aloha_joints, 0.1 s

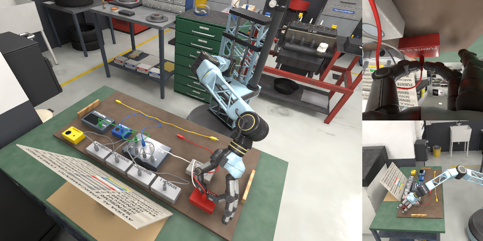R joints -24 64 70 54 -100 71 -19, 811 696 68, 70 14 -70, -19 98 1, 4, tips 0 -17 158, 30 94 176, 0 11 160, -30 94 176. Torso joints 241. Base. Camera 1082 889 704, -44 -58 -68, -83 56 5
[-0.423, 1.119, 1.229, 0.951, -1.744, 1.247, -0.337, 0.03, 0.000, -0.017, 0.158, 0.030, 0.094, 0.176, 0.000, 0.011, 0.160, -0.030, 0.094, 0.176, 0.241, 0.000, 0.000, 0.000]

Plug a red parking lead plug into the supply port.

[-0.423, 1.128, 1.223, 0.953, -1.746, 1.241, -0.332, 0.00, 0.000, -0.001, 0.148, 0.030, 0.094, 0.176, 0.000, -0.015, 0.142, -0.030, 0.094, 0.176, 0.240, 0.000, 0.000, 0.000]
